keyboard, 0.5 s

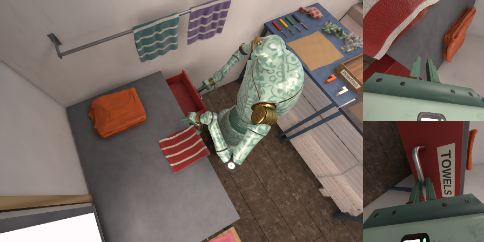R 145 1323 790, -80 42 -42, -37 -91 -19, 12. L 26 1127 456, -72 65 22, -62 -76 19, 16. Base. Camera 1996, 1 93 37, 100 -1 0

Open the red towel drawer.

R> d10 w6 x12
